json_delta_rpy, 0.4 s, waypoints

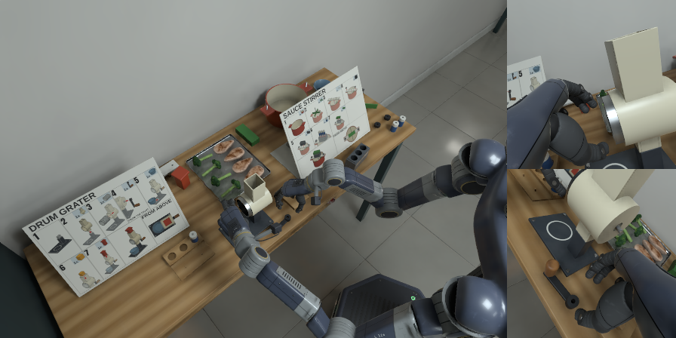R 567 -40 75, 0 17 -99, 100 6 1, 48, tips 15 16 124, 24 78 125, 6 78 125, -10 40 66, -21 39 60. L 709 83 144, 25 -58 -78, -80 32 -50, 54, tips 15 -12 124, 24 -82 125, 6 -81 125, -10 -40 66, -21 -39 60. Base. Camera 421 579 1173, 24 -53 -81, -92 -40 -1

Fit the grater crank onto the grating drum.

{"right": {"position": {"x": 0.0, "y": 0.0, "z": 0.2}, "thumb": {"thumb_x": 0.1, "thumb_y": -0.2, "thumb_z": 0.0}, "index": {"index_x": 0.0, "index_y": 0.2, "index_z": 0.0}, "middle": {"middle_x": 0.5, "middle_y": 0.7, "middle_z": 0.1}, "ring": {"ring_x": 0.0, "ring_y": 0.0, "ring_z": -0.4}, "little": {"little_x": -0.3, "little_y": 0.3, "little_z": -0.6}}, "left": {"position": {"x": -4.9, "y": -13.0, "z": -0.7}, "rotation": {"roll": 0.4, "pitch": 0.3, "yaw": -1.0}, "grip": 0.57, "thumb": {"thumb_x": 0.1, "thumb_y": 0.5, "thumb_z": 0.0}, "index": {"index_x": -0.1, "index_y": 0.3, "index_z": 0.3}, "middle": {"middle_x": 0.0, "middle_y": 0.0, "middle_z": 0.1}, "ring": {"ring_x": -0.1, "ring_y": -0.4, "ring_z": -0.1}, "little": {"little_x": 0.3, "little_y": 0.0, "little_z": 0.0}}, "base": {"forward": -0.1, "left": 0.0, "turn_left": 0.0}}
